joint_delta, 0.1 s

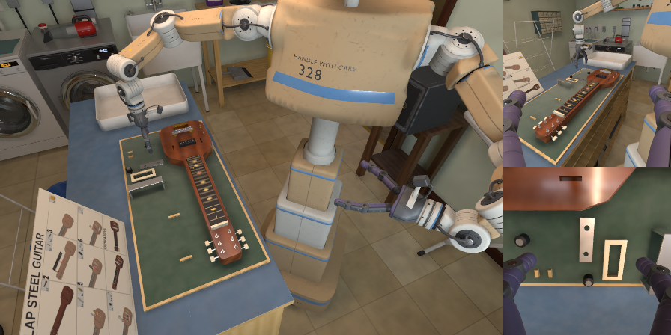R joints 13 83 -32 72 -70 -1 32, 229 -642 142, 0 1 -100, 73 68 0, 107, tips 0 -62 146, 0 61 147. L joints 60 40 -58 70 -73 59 108, 381 127 372, -25 -97 -7, -97 25 0, 126, tips 0 75 146, 0 -74 147. Torso joints 711. Base. Camera 891 78 888, -65 -27 -71, -38 93 -1

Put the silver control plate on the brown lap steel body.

R523441454431541478457484t500506500i500489500 L500499496497500502497500 T501
